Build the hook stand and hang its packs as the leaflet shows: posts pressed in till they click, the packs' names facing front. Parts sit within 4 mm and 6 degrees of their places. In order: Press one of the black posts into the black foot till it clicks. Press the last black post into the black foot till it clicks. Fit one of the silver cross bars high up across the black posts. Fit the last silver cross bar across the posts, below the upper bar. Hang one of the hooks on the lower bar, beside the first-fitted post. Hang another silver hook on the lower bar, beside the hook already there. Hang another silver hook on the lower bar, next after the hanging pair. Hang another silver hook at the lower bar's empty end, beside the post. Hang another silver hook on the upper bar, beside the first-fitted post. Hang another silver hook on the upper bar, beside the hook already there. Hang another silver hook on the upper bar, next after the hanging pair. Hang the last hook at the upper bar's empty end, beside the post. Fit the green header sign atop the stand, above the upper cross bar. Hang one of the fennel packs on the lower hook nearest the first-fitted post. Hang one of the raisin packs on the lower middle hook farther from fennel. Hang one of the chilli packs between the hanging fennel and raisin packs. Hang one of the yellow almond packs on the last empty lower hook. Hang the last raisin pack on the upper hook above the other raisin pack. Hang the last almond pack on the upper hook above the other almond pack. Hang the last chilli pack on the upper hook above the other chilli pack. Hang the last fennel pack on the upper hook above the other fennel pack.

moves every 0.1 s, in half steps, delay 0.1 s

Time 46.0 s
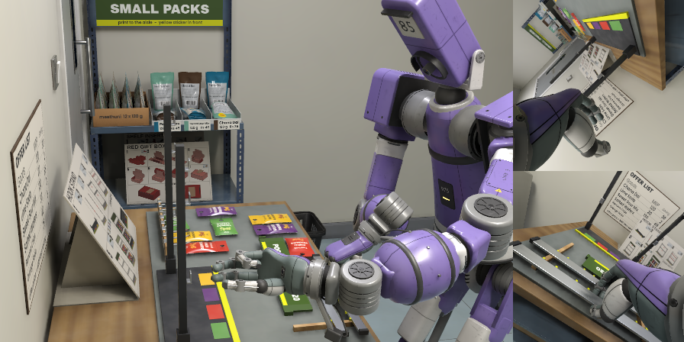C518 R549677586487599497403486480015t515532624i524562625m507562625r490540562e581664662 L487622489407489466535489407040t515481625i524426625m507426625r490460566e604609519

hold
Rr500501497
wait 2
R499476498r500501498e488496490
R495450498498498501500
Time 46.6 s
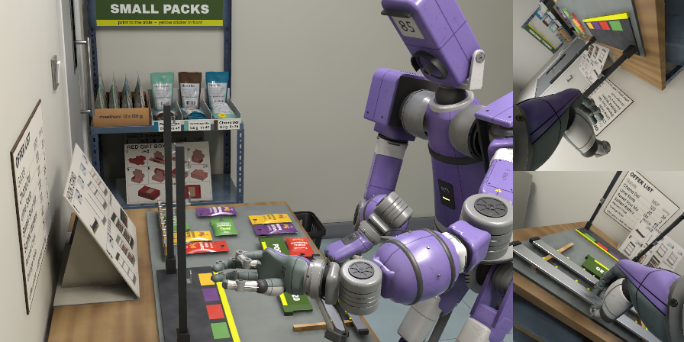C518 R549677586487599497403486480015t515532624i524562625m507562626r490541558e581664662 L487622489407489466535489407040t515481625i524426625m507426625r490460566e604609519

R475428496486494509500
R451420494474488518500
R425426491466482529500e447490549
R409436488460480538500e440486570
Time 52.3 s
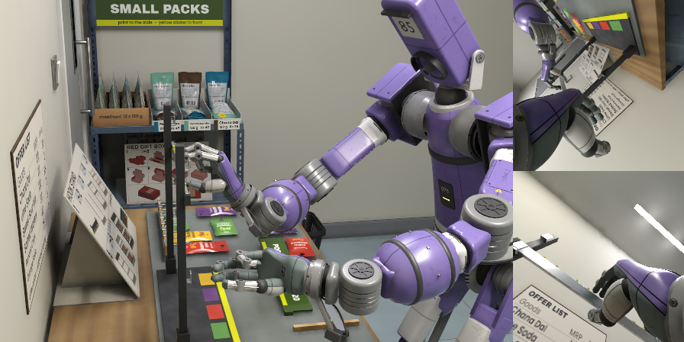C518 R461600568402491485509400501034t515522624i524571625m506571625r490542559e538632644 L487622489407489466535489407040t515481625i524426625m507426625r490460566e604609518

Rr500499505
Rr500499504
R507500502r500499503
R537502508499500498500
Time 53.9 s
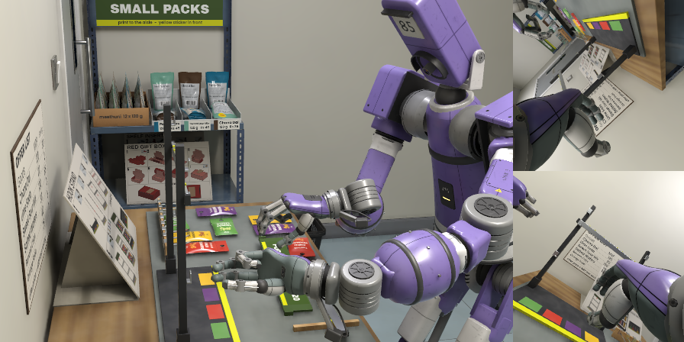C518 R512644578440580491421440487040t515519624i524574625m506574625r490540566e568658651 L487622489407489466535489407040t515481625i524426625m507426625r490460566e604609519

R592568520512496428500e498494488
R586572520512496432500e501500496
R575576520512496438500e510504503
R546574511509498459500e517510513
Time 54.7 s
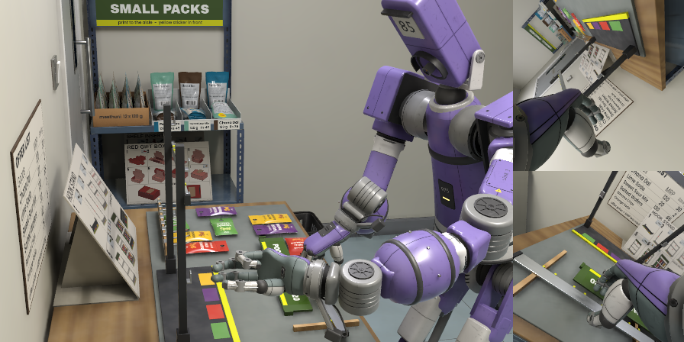C518 R538671583500600500402500480040t515519624i524574625m506574625r490540566e572660653 L487622489407489466535489407040t515481625i524426625m507426625r490460566e604609518

hold
hold
R503514501t500505500i500495500m500495500
R506528504502502499500t501505499i499497499m500497499
R506530504t500502500i500498500m500498500
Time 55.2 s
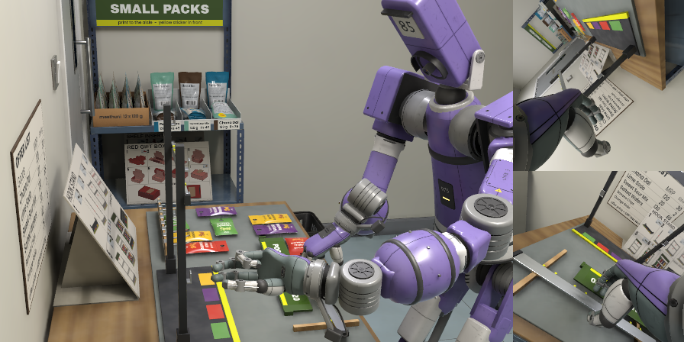C518 R539673584500600500402500480035t515522624i524572625m506572625r490540566e573660654 L487622489407489466535489407040t515481625i524426625m507426625r490460566e604609518

R503524501t500502500i500499500m500499500
R500514500t501507499i500496500m500496499r500500498
Rt500499500i499500500m500499500r500500501
Rt500506499i499497499m500496499r500500499
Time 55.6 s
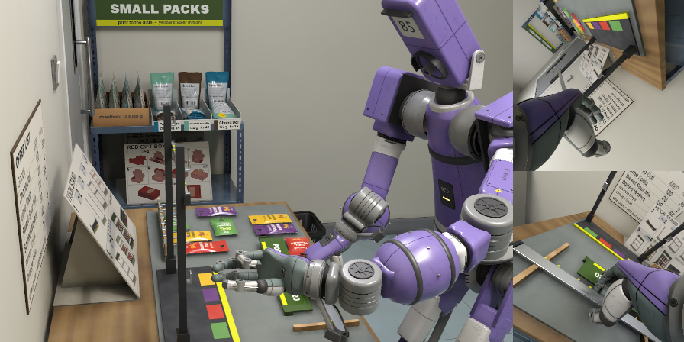C518 R539677584500600501402500481027t516527624i524569625m506569625r490540565e574661656 L487622489407489466535489407040t515481625i524426625m507426625r490460566e604609518

Rt499497501i500501501m500500501r500500501
hold
Ri501501501
Rt500502500i500496500m500497500
Rt500506500i500493500m500494500
Ri500493500
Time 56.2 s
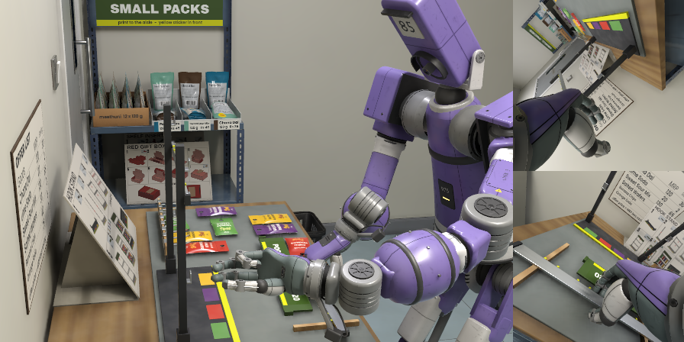C518 R539677584500600501402500481029t515525624i524569626m506568626r490540566e574661656 L487622489407489466535489407040t515481625i524426625m507426625r490460566e604609518

Rt500505500i500493499m500494499
Rt500504500i500492499m500494499
Rt500501500i500497500m500499500
Rt501508498i499496499m500498499
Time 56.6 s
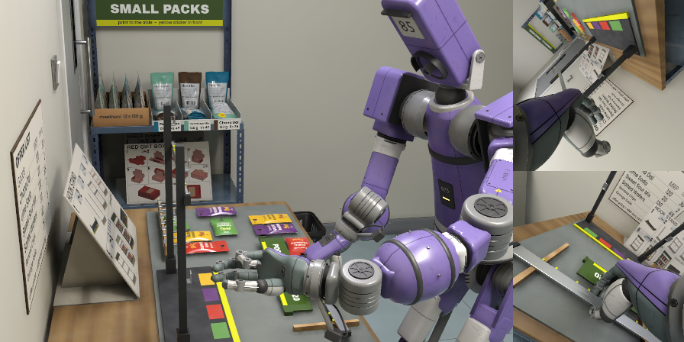C518 R539677584500600501402500481017t515529625i524561626m506562625r490540566e574661656 L487622489407489466535489407040t515481625i524426625m507426625r490460566e604609518

Rt502515495i498494497m500496497r500500497
Rt502519494i498491497m499493497
Rr500500497
Ri499489497m499492497r500500497
hold
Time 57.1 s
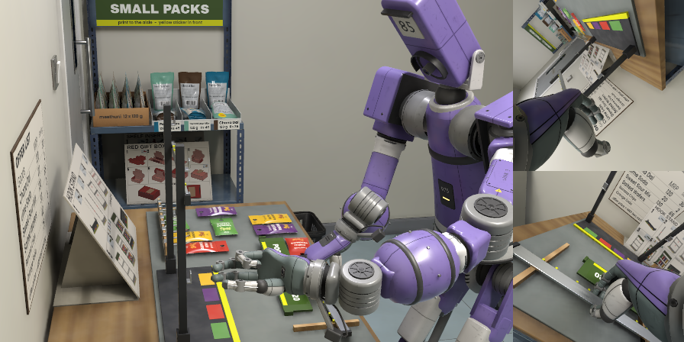C518 R539677584500600501402500481015t515532624i524561626m506562625r490540563e574661656 L487622489407489466535489407040t515481625i524426625m507426625r490460566e604609518

Rm500492497r500500497
hold
Rr500501497
hold
hold
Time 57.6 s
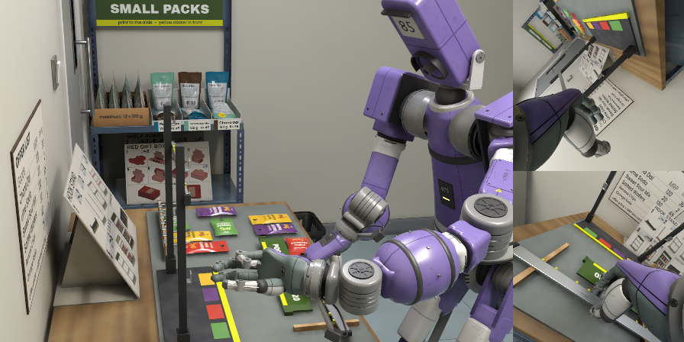C518 R539677584500600501402500481015t515531624i525561626m506561625r490540559e574661656 L487622489407489466535489407040t515481625i524426625m507426625r490460566e604609518

R500478500r500501498
R496454499499498503500
R475440490490496514500
R449442482481496530500r500501499
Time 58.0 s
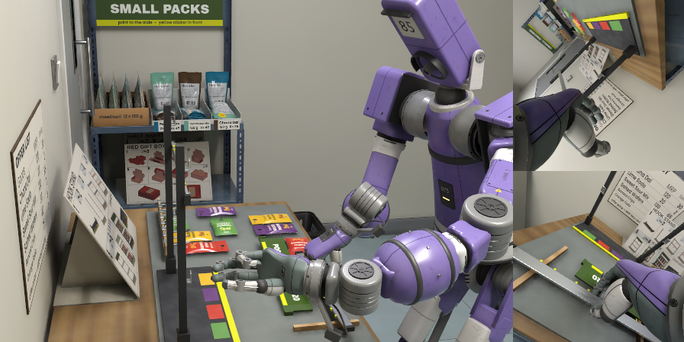C518 R539673584500600500402500480015t515531624i525561626m506561625r490542556e573661654 L487622489407489466535489407040t515481625i524426625m507426625r490460566e604609518

R424460478476494547500e462494535
R408474475474494558500e459494551
R404474475475496566500e462492548
R409466477479500567500e467488533
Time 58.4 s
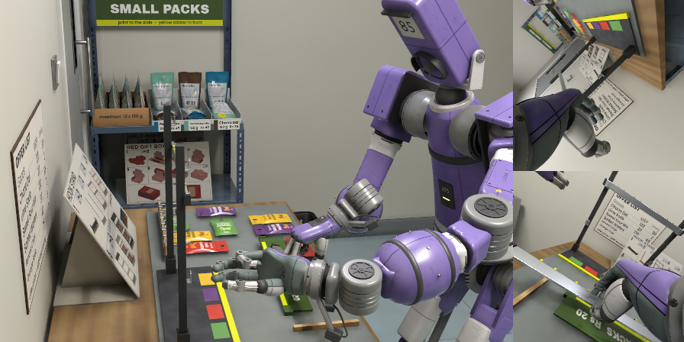C518 R523663579469594485408467479015t515531624i525560626m506562625r490543555e566659660 L487622489407489466535489407040t515481625i524426625m507426625r490460566e604609518

R408456482482504568500e464484519
R407450484483504570500e463482509
R410446486485506571500e460480495
R414442486489508570500e459474481
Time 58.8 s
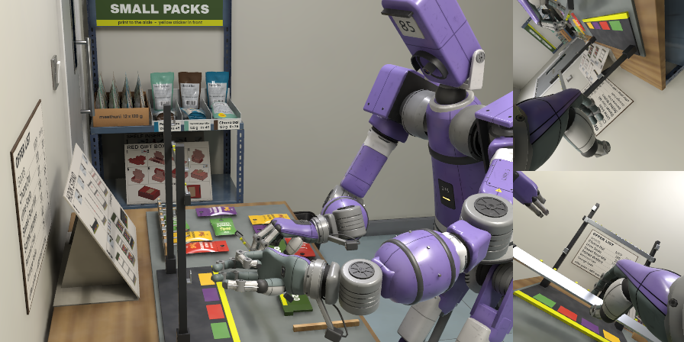C518 R502654575429566476435425488015t515531624i525560626m506561625r490543555e559656664 L487622489407489466535489407040t515481625i524426625m507426625r490460566e604609519

R412436485489510570500e454464467
R412438485488508568500
R412450487491506557500
R412460487493506545500
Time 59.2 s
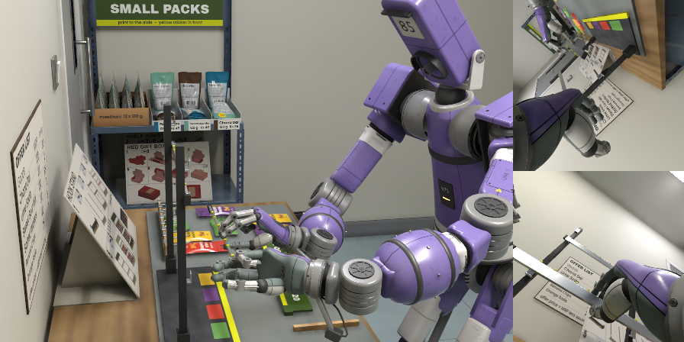C518 R483639572405522478478403497015t515531624i525560626m506561625r490543555e550649658 L487622489407489466535489407040t515481625i524426625m507426625r490460566e604609518

R426476488496504525500
R443492489
R470502494500500500500
R489502500500500500500
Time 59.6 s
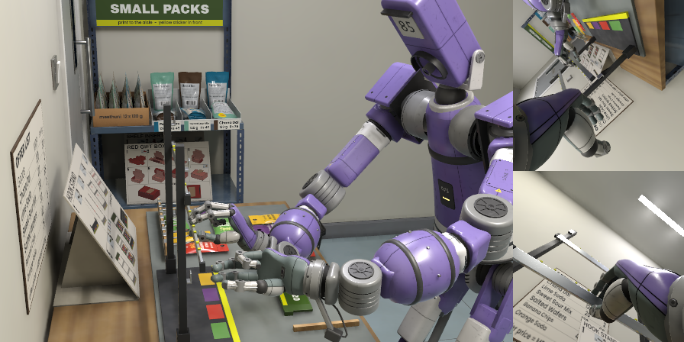C518 R467633570402500480500400500015t515531624i525560626m506561625r490543555e544640646 L487622489407489466535489407040t515481625i524426625m507426625r490460566e604609518

hold
hold
R500500500
hold
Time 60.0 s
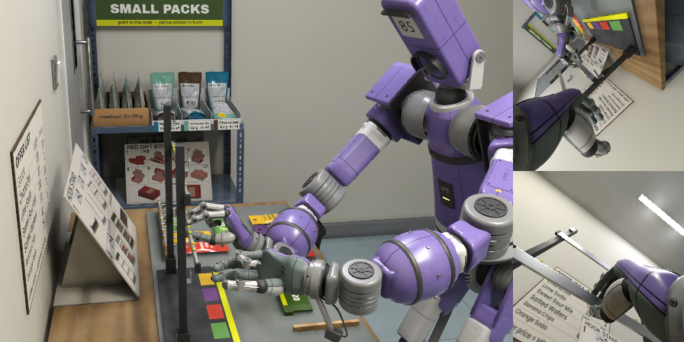C518 R465633570402500480500400500015t515531624i525560626m506561625r490543555e543639645 L487622489407489466535489407040t515481625i524426625m507426625r490460566e604609518

hold
R492498496495500498500
R485498495492500496500
R486498497
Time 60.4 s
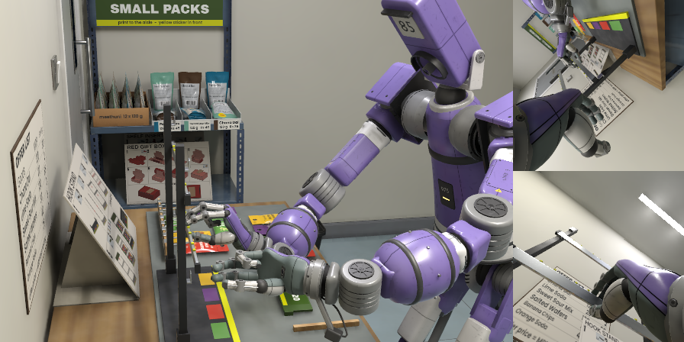C518 R465633569402501480499400501015t515531624i525560626m506561625r490543555e544639644 L487622489407489466535489407040t515481625i524426625m507426625r490460566e604609518

R489500498
R489500498499500498500t503518494i497490496m500493497
R489500498
R492502496
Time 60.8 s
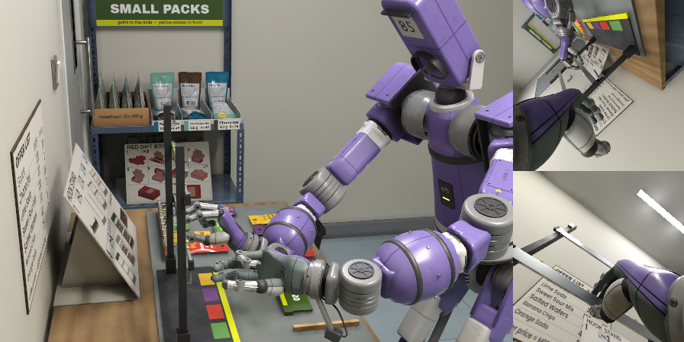C518 R462633569402502480498400504015t515531624i524560626m506561625r490543555e543637641 L487622489407489466535489407040t515481625i524426625m507426625r490460566e604609518

R496504495
R497504492
R497506492
R497508497
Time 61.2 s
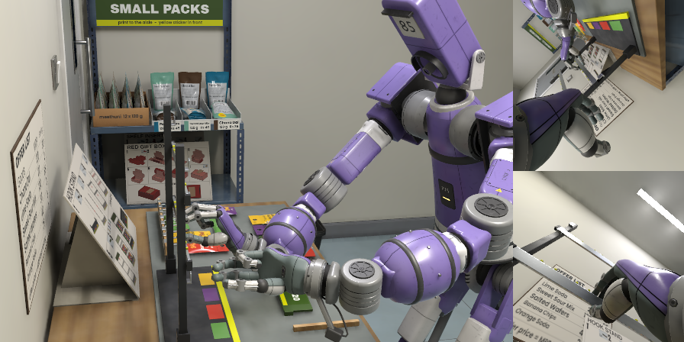C518 R461634568402502480497400504015t514531624i523560625m507561625r490543555e544636639 L488622489407489466535489407040t515481625i524426625m507426625r490460566e604609519

R499510503
R499514503
R498518501
R500518500
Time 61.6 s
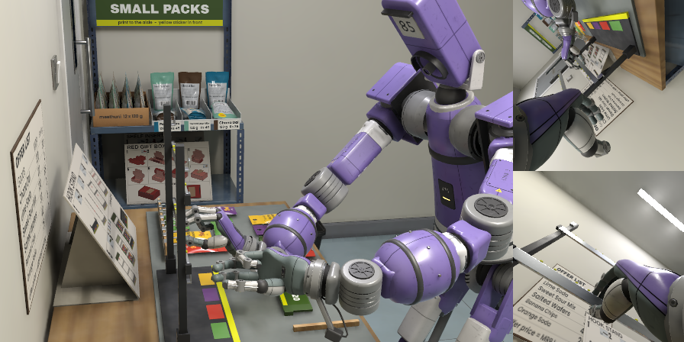C518 R461635568402502480497400504015t515531624i523560625m507561625r490543555e544636638 L488622489407489466535489407040t515481625i524426625m507426625r490460566e604609518

R500516500
R500516500
R500514500e502490487
R500510500e499490490
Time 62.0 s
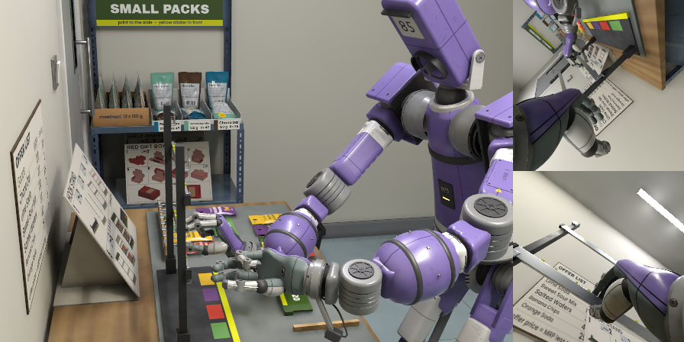C518 R461639568402502480497400504015t515531624i523560625m507561625r490543555e546636636 L487622489407489466535489407040t515481625i524426625m507426625r490460566e604609518

Re499496496
hold
hold
Rt503514496i499493498m499495498
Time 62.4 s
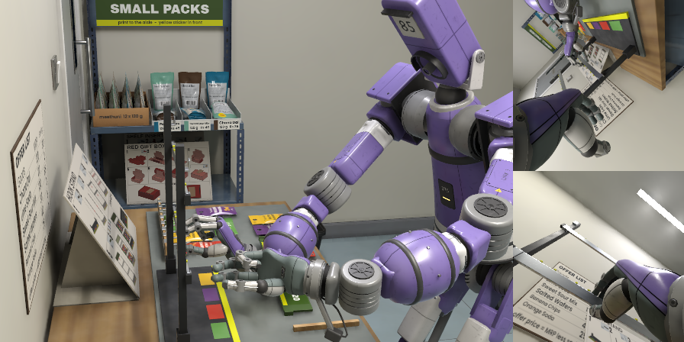C518 R461640568402502480498400504015t515531624i523560625m507561625r490543555e545635635 L487622489407489466535489407040t515481625i524426625m507426625r490460566e604609519

Rt501505499i500498499m500498499
Rt500499500i500501500m500501500
Rt500498500i500501500
Rt500498500i500501500m500501500
Rt500498500i500502500m500502500
Rt500495500i499506500m500505500r500499502
Rt500490500i500512500m500511500r500499505
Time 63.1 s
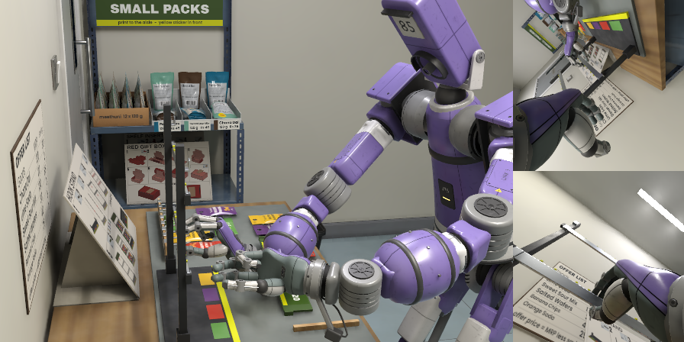C518 R461640568402502480497400504020t514529624i523563626m507564625r490543555e545635635 L487622489407489466535489407040t515481625i524426625m507426625r490460566e604609519

Ri500510500m500509500r500499505
Rt501495500i501505500r500499505
Rr500499505
Rr500499505
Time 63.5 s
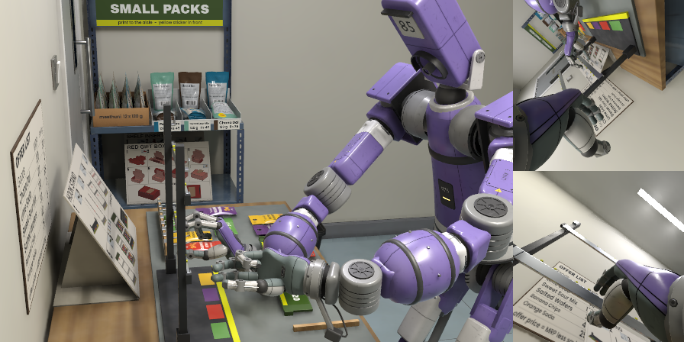C518 R461640568402502480497400504040t514520624i523574626m507574625r490541561e545635635 L487622489407489466535489407040t515481625i524426625m507426625r490460566e604609519

R504500501
R532500506
R562496514
R581478520
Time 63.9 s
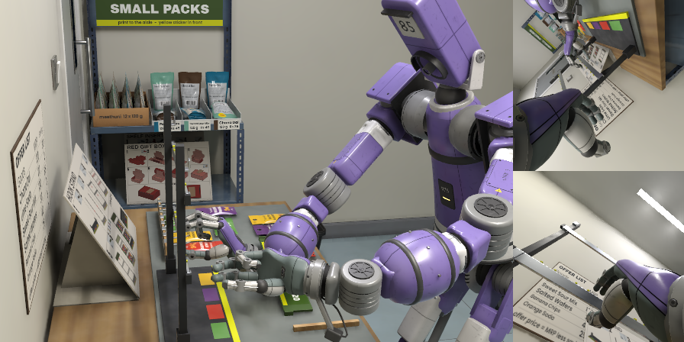C518 R464640568402502480497400504040t515519624i524574626m507575625r490540566e545637638 L487622489407489466535489407040t515481625i524426625m507426625r490460566e604609519

R583458519
R565452515
R541458509
R518474504
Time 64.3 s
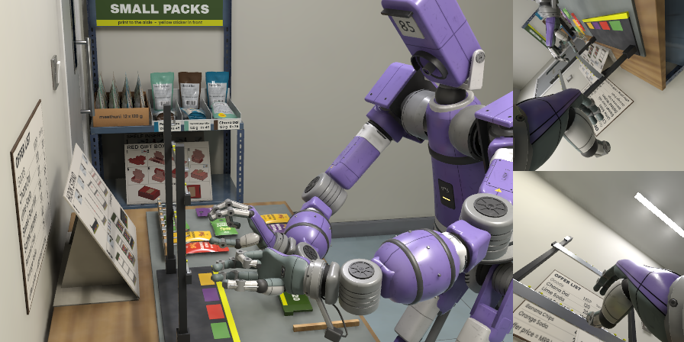C518 R480634572402503480497400504040t515519624i524574626m507575625r490540566e546645653 L488622489407489466535489407040t515481625i524426625m507426625r490460566e604609519

hold
hold
hold
hold
R502500499 B506505500
